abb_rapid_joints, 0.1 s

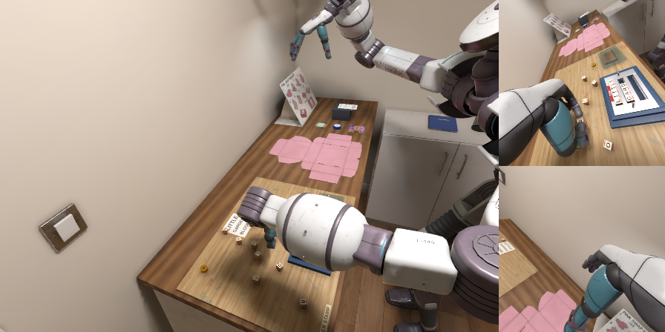R joints 115 60 -47 115 -101 107 -134, 620 -311 1375, 0 0 -100, 100 0 0, 119, tips 21 -14 152, 30 130 154, 6 130 155. L joints 105 58 -88 86 115 -70 -66, 728 333 956, -2 9 -100, -6 99 9, 3, tips 24 -41 134, 27 -73 136, 9 -56 78. Torso joints 474. Base. Camera 642 915 1644, 19 -81 -56, -98 -18 -8
T_ROB_R: MoveAbsJ [114.7,60.4,-46.8,114.8,-101.3,106.6,-133.8], vmax, fine, tool0;
T_ROB_R: g_MoveTo 119.0;
T_ROB_R: Set_thumb [21.3,-13.6,151.9];
T_ROB_R: Set_index [30.0,129.6,153.6];
T_ROB_R: Set_middle [5.7,130.2,154.5];
T_ROB_L: MoveAbsJ [104.7,58.3,-88.2,85.5,115.2,-69.5,-65.7], vmax, fine, tool0;
T_ROB_L: g_MoveTo 3.4;
T_ROB_L: Set_thumb [24.0,-40.5,133.7];
T_ROB_L: Set_index [26.7,-73.0,135.6];
T_ROB_L: Set_middle [8.8,-55.7,78.4];
Set_torso [474.4];
Set_base [0.0,0.0,0.0];

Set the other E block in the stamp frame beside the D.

T_ROB_L: MoveAbsJ [105.0,56.0,-88.4,86.2,116.7,-79.9,-80.3], vmax, fine, tool0;
T_ROB_L: g_MoveTo 0.0;
T_ROB_L: Set_thumb [24.9,-48.3,130.5];
T_ROB_L: Set_index [27.8,-65.9,132.3];
T_ROB_L: Set_middle [8.8,-55.7,78.3];
Set_base [-0.1,0.0,0.0];
